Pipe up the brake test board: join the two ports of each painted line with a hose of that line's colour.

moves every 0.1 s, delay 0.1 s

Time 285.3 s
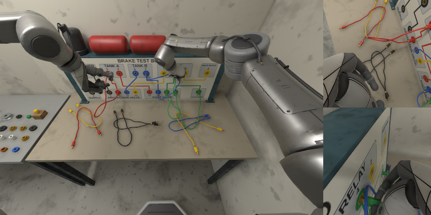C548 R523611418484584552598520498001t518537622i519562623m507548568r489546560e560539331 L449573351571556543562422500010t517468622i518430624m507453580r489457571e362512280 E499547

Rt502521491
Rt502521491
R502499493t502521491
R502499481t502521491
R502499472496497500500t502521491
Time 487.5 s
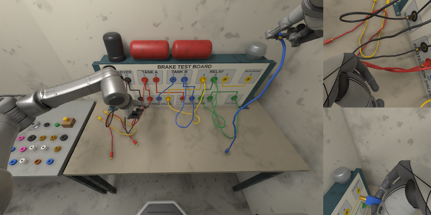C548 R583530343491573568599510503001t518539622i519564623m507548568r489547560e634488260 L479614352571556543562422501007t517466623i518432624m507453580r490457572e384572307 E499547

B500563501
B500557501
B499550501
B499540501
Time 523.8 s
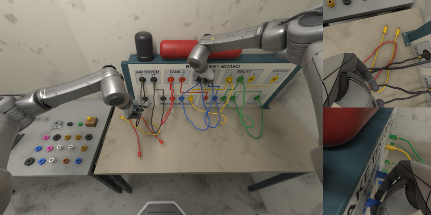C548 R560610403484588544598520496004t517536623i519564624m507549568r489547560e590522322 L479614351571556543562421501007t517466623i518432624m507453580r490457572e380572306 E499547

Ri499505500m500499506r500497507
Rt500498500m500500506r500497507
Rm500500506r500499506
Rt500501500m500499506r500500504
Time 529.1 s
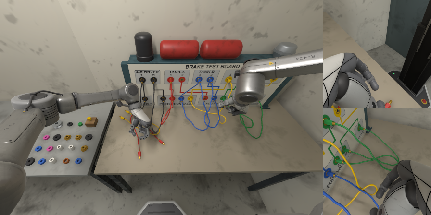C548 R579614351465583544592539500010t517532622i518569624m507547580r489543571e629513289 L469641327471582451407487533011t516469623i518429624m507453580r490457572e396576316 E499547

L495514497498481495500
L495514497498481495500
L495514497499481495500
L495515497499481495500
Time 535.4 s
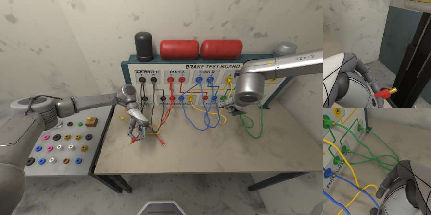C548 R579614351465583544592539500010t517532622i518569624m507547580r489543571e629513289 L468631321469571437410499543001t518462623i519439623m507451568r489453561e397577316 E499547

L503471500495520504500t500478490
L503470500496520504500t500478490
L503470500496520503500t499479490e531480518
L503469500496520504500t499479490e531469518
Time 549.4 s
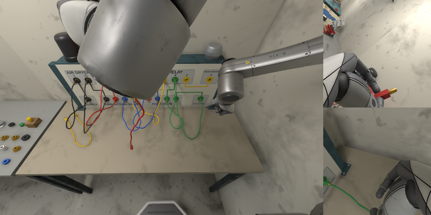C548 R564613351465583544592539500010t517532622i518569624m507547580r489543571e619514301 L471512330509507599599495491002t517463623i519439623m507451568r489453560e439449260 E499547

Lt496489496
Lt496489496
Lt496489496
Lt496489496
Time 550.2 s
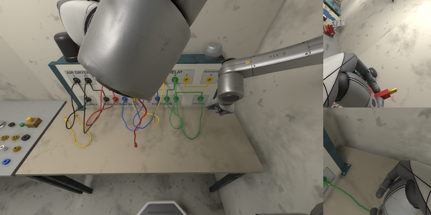C548 R564614351465583544592539500010t517532622i518569624m507547580r489543571e619514301 L471512330509507599599495491002t517463623i519439623m507451568r489453560e439449260 E499547

Lt496489496
Lt496489496
Lt496489496
Lt496489496
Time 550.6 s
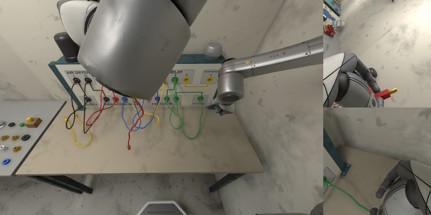C548 R564614351465583544592539500010t517532622i518569624m507547580r489543571e619514301 L471512330509507599599495491002t517463623i519439623m507451568r489453560e439449260 E499547

Lt496489496
Lt496489496
Lt496489496
Lt496489496
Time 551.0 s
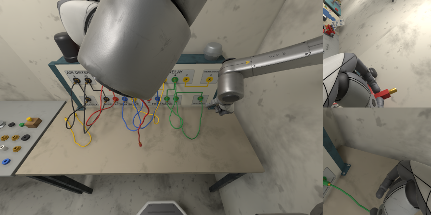C548 R564614351465583544592539500010t517532622i518569624m507547580r489543571e619514301 L471512330509507599599495491002t517463623i519439623m507451568r489453560e439449260 E499547

Lt496489496
Lt496489496
Lt496489496
Lt496489496
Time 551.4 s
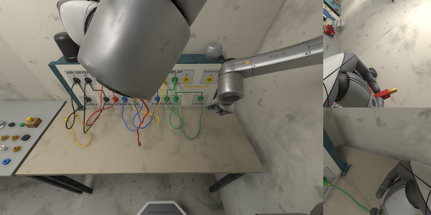C548 R564614351465583544592539500010t517532622i518569624m507547580r489543571e619514301 L471512330509507599599495491002t517463623i519439623m507451568r489453560e439449260 E499547

Lt496489496
Lt496489496
Lt496489496
Lt496489496
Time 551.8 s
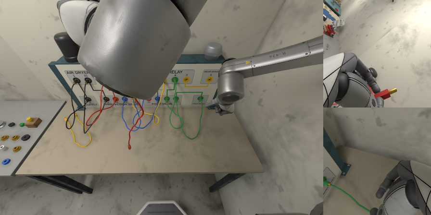C548 R564614351465583544592539500010t517532622i518569624m507547580r489543571e619514301 L471512330509507599599495491002t517463623i519439623m507451568r489453560e439449260 E499547

Lt496489496
Lt496489496
Lt496489496
Lt496489496
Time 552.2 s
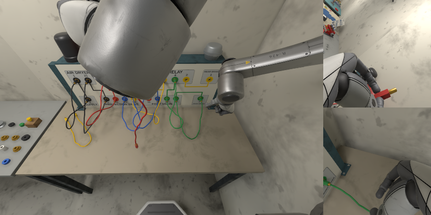C548 R564614351465583544592539500010t517532622i518569624m507547580r489543571e619514301 L471512330509507599599495491002t517463623i519439623m507451568r489453560e439449260 E499547

Lt496489496
Lt496489496
Lt496489496
Lt496489496
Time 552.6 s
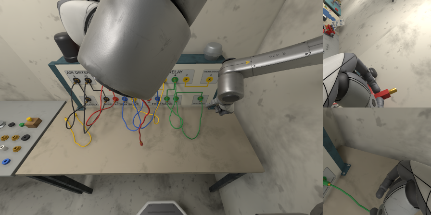C548 R564614351465583544592539500010t517532622i518569624m507547580r489543571e619514301 L471512330509507599599495491002t517463623i519439623m507451568r489453560e439449260 E499547

Lt496489496
Lt496489496
Lt496489496
Lt496489496
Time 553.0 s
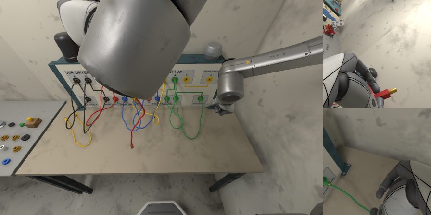C548 R564614351465583544592539500010t517532622i518569624m507547580r489543571e619514301 L471512330509507599599495491002t517463623i519439623m507451568r489453560e439449260 E499547

Lt496489496
Lt496489496
Lt496489496
Lt496489496
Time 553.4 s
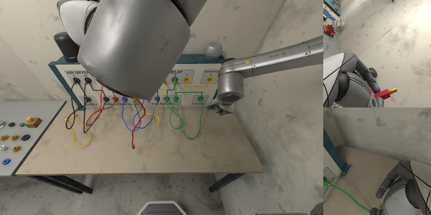C548 R564614351465583544592539500010t517532622i518569624m507547580r489543571e619514301 L471512330509507599599495491002t517463623i519439623m507451568r489453560e439449260 E499547

Lt496489496
Lt496489496
Lt496489496
Lt496489496
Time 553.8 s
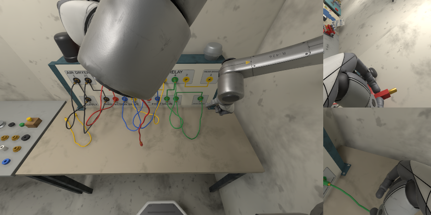C548 R564614351465583544592539500010t517532622i518569624m507547580r489543571e619514301 L471512330509507599599495491002t517463623i519439623m507451568r489453560e439449260 E499547

Lt496489496
Lt496489496
Lt496489496
Lt496489496
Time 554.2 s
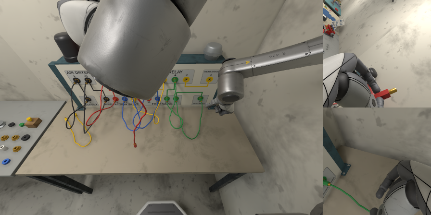C548 R564614351465583544592539500010t517532622i518569624m507547580r489543571e619514301 L471512330509507599599495491002t517463623i519439623m507451568r489453560e439449260 E499547

Lt496489496
Lt496489496
Lt496489496
Lt496489496
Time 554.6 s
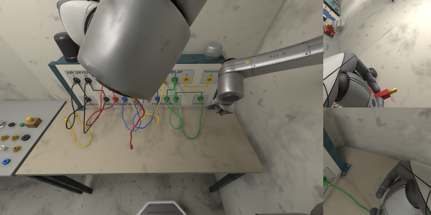C548 R564614351465583544592539500010t517532622i518569624m507547580r489543571e619514301 L471512330509507599599495491002t517463623i519439623m507451568r489453560e439449260 E499547

Lt496489496
Lt496489496
Lt496489496
Lt496489496
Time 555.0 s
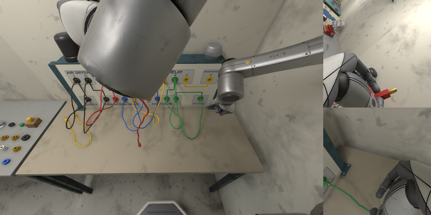C548 R564614351465583544592539500010t517532622i518569624m507547580r489543571e619514301 L471512330509507599599495491002t517463623i519439623m507451568r489453560e439449260 E499547

Lt496489496
Lt496489496
Lt496489496
Lt496489496
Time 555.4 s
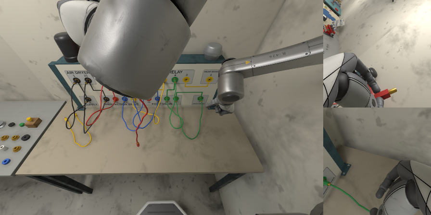C548 R564614351465583544592539500010t517532622i518569624m507547580r489543571e619514301 L471512330509507599599495491002t517463623i519439623m507451568r489453560e439449260 E499547

Lt496489496
Lt496489496
Lt496489496
Lt496489496
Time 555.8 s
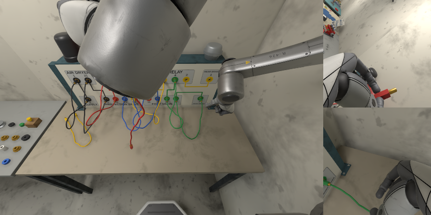C548 R564614351465583544592539500010t517532622i518569624m507547580r489543571e619514301 L471512330509507599599495491002t517463623i519439623m507451568r489453560e439449260 E499547

Lt496489496
Lt496489496
Lt496489496
Lt496489496
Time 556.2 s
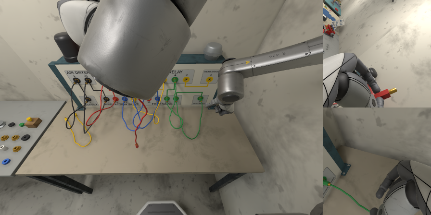C548 R564614351465583544592539500010t517532622i518569624m507547580r489543571e619514301 L471512330509507599599495491002t517463623i519439623m507451568r489453560e439449260 E499547

Lt496489496
Lt496489496
Lt496489496
Lt496489496
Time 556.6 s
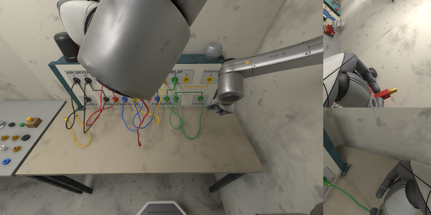C548 R564614351465583544592539500010t517532622i518569624m507547580r489543571e619514301 L471512330509507599599495491002t517463623i519439623m507451568r489453560e439449260 E499547

Lt496489496
Lt496489496
Lt496489496
Lt496489496
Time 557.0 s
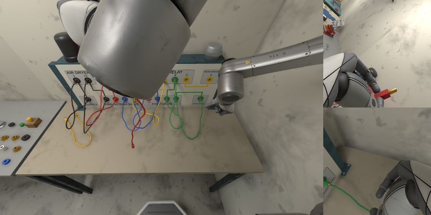C548 R564614351465583544592539500010t517532622i518569624m507547580r489543571e619514301 L471512330509507599599495491002t517463623i519439623m507451568r489453560e439449260 E499547

Lt496489496
Lt496489496
Lt496489496
Lt496489496
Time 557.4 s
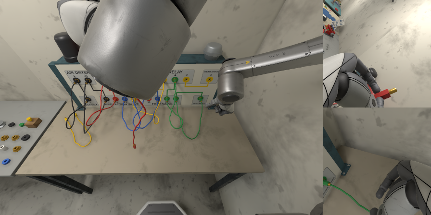C548 R564614351465583544592539500010t517532622i518569624m507547580r489543571e619514301 L471512330509507599599495491002t517463623i519439623m507451568r489453560e439449260 E499547

Lt496489496
Lt496489496
Lt496489496
Lt496489496
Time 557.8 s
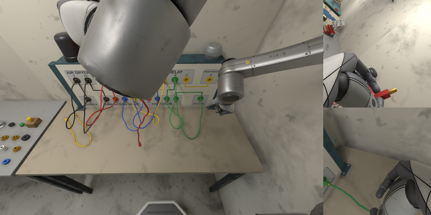C548 R564614351465583544592539500010t517532622i518569624m507547580r489543571e619514301 L471512330509507599599495491002t517463623i519439623m507451568r489453560e439449260 E499547

Lt496489496
Lt496489496
Lt496489496
Lt496489496
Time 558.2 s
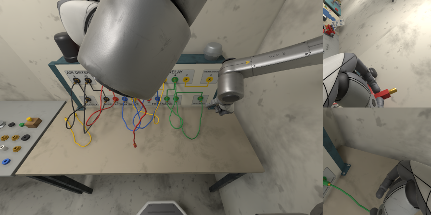C548 R564614351465583544592539500010t517532622i518569624m507547580r489543571e619514301 L471512330509507599599495491002t517463623i519439623m507451568r489453560e439449260 E499547

Lt496489496
Lt496489496
Lt496489496
Lt496489496
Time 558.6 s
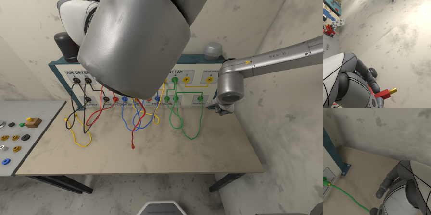C548 R564614351465583544592539500010t517532622i518569624m507547580r489543571e619514301 L471512330509507599599495491002t517463623i519439623m507451568r489453560e439449260 E499547

Lt496489496
Lt496489496
Lt496489496
Lt496489496
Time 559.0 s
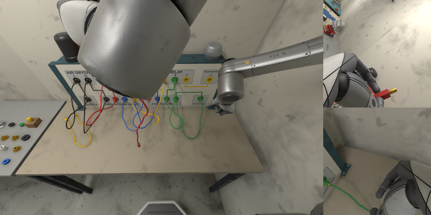C548 R564614351465583544592539500010t517532622i518569624m507547580r489543571e619514301 L471512330509507599599495491002t517463623i519439623m507451568r489453560e439449260 E499547

L500500500t496489496
L506504506t496489496
L514510513t496489496
L524518523496500500500t496489496
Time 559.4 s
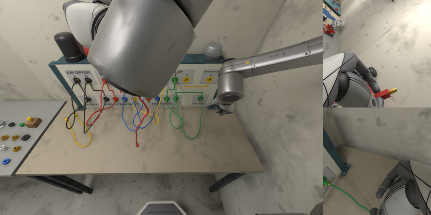C548 R564613352465583544592539500010t517532622i518569624m507547580r489543571e619514301 L474514333509507599599495491002t517463623i519439623m507451568r489453560e443450264 E499547

L530526529492501500500t496489496
L530533531489501499500t497488495i502510495
L526537530488501499500t497486494i502512494e521521537
L522540528487501499500t497484493i502514493e519522536
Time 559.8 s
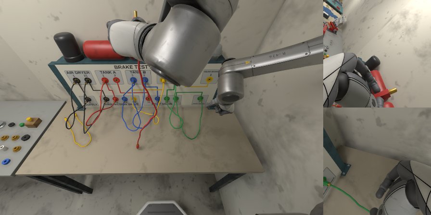C548 R564614351465583544592539500010t517532622i518569624m507547580r489543571e619514301 L486527345509521597599494492002t517463622i520439623m507451568r489453560e453457278 E499547

L518543525487501499500t497482492i502516491e516525536
L515546523487501499500t497480491i503518490e512527537
L513548523487501499500t498478490i502519489e510530537
L510549522488502499500t498478490i500517489e508531535
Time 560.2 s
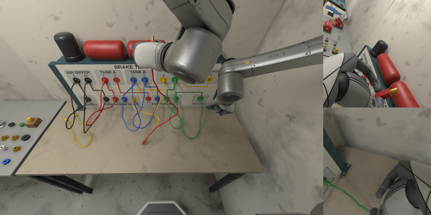C548 R563613351465583544592539500010t517532622i518569624m507547580r489543571e619514301 L494547355510538592599492493001t518462622i520439624m507451568r489453560e460468292 E499547

L507550521488501499500t498478490i503519488e506532534
L504551520488501498500t497478490e503533533
L503552519488501498500t497478490
L501552518488501499500t497478490
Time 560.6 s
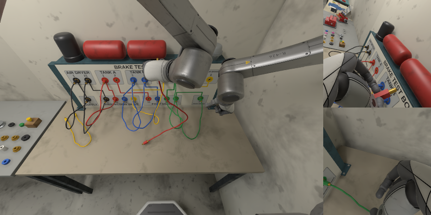C548 R563614351465583544592539500010t517532622i518569624m507547580r489543571e619514301 L497569364511553584599489494001t517463622i519439623m507451568r489453560e462481305 E499547

L498552517488501499500t497478490
L496553517488501498500t497478490
L495552517488501498500t496478490
L493552517488501499500t496478490
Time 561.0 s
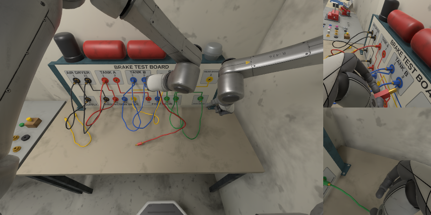C548 R563614351465583544592539500010t517532622i518569624m507547580r489543571e619514301 L496592372512566574599487495001t517463622i519439623m507451568r489453560e461496316 E499547

L491552517488501499500t496478490
L489552517488501498500t496478490e491540519
L488551517488501498500t496478490i504520488
L486550518488501498500t496478490
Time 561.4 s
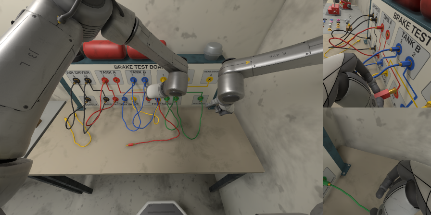C548 R563613351465583544592539500010t517532622i518569624m507547580r489543571e619514300 L493614379514578561599485497001t517463622i519439623m507451568r489453560e458512324 E499547

L484550519487501498500t496478490
L481549521486501498500t495478490i503519488
L479548522486501497500t502478490
L476545525486501497500t502478490
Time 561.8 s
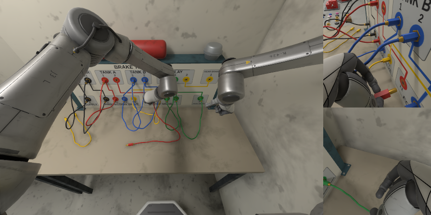C548 R563613351465583544592539500010t517532622i518569624m507547580r489543571e619514300 L488633386515587547599483499001t518462622i520439623m507451568r489453560e453526329 E499547

L474541526486501498500t503478491
L476531522491501498500t502478491
L482520516t502478490
L490509508t503478490i503520488
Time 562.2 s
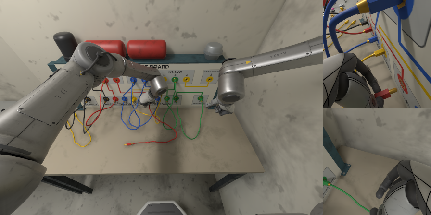C548 R564613351465583544592539500010t517532622i518569624m507547580r489543571e619514300 L479649395518593532598481501001t518462623i521439624m507451568r489453560e447545331 E499547

L496502502501500500500t503478490
Lt502480491i503518489
Lt502485494i503513493m500500499
Lt501489496i502510495
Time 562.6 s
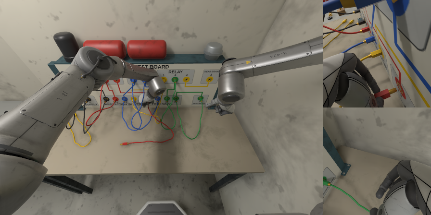C548 R564613351465583544592539500010t517532622i518569624m507547580r489543571e619514300 L478650397518593533598480501001t518462623i519439624m507451568r489453560e446548331 E499547

Lt501489496
Lt501489496
L500498499t501489496
hold
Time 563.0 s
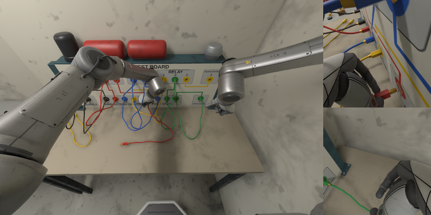C548 R564613351465583544592539500010t517532622i518569624m507547580r489543571e619514300 L478650397518593533598480501001t517462623i519439624m507451567r489453560e446548331 E499547

hold
hold
hold
hold
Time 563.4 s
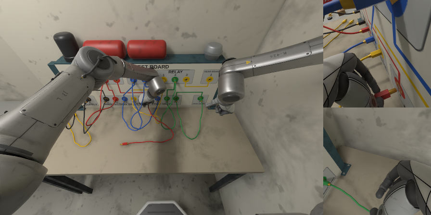C548 R564613351465583544592539500010t517532622i518569624m507547580r489543571e619514300 L478650397518593533598480501001t517462623i519439624m507451567r489453560e446548331 E499547

hold
L498498501
L498497503
L498497503
L499498502
L499499502
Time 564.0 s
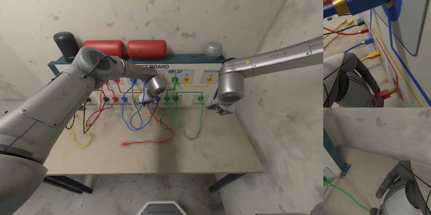C548 R564613351465583544592539500010t517532622i518569624m507547580r489543571e619514300 L478650398518593533598480501001t517462623i519439624m507451567r489453560e446548331 E499547

L499499503
L499499503
L499499503
Lt502488495i502511495m500500501
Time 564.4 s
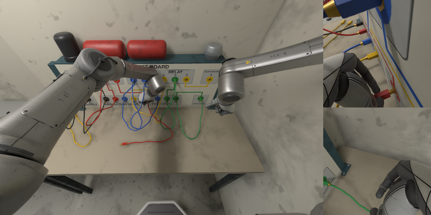C548 R564613351465583544592539500010t517532622i518569624m507547580r489543571e619514300 L478650400518593532598480501001t517462623i519439624m507451567r489453560e447550331 E499547

Lt502485494i503513493
Lt502483493i503515492
Lt502482492i503517490
Lt502479491i502519489
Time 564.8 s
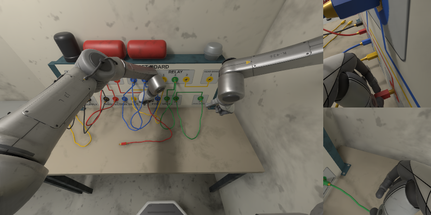C548 R564613351465583544592539500010t517532622i518569624m507547580r489543571e619514300 L478650400518593532598480501001t518462623i520439624m507451568r489453560e447550331 E499547

Lt503477490i504520488
Lt503477490
L499499500502500500500t504471485i506526482r500500501
L498499500507499500500t505465480i508531476
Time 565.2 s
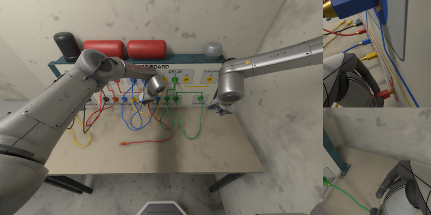C548 R564613351465583544592539500010t517532622i518569624m507547580r489543571e619514300 L478650400518593533598480501001t518462623i519439624m507451568r489453560e447550331 E499547

L498499502510498500500t505464479i508532475
L498498507t505464479
L498498511t505464479
L497497514t505465479
